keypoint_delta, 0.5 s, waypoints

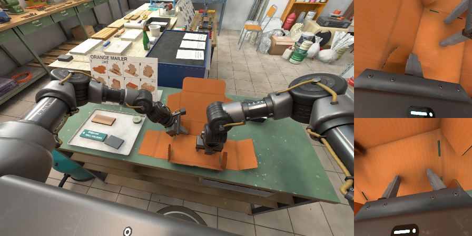R 143 617 310, 3 98 17, 99 0 -16, 70. L 43 597 404, 62 78 3, -8 10 -99, 0. Base. Head 12 50. Camera 633, 0 77 64, 100 0 0

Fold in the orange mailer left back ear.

R501514500499500498499500498 L429443470537455426549455527 B500500500
